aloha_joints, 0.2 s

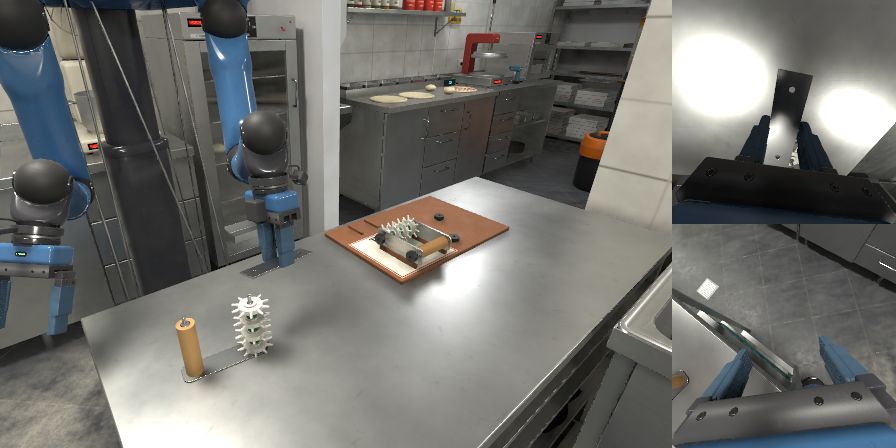R joints 13 -14 133 -18 -92 -149, 397 -361 97, 35 -40 -85, -75 -66 0, 94. L joints -24 25 98 0 -112 -63, 551 9 134, 17 -7 -98, 98 7 17, 40. Torso joints 723. Base. Camera 1068 -338 509, -65 62 -45, 69 72 1
[-0.417, 0.431, 1.710, -0.007, -1.950, -1.091, 0.42, 0.231, -0.241, 2.314, -0.315, -1.602, -2.606, 1.00, 0.723, 0.000, 0.000, 0.000]

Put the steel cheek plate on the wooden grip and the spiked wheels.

[-0.507, 0.549, 1.528, -0.007, -1.967, -1.133, 0.36, 0.233, -0.240, 2.314, -0.313, -1.602, -2.607, 1.00, 0.723, 0.000, 0.000, 0.000]
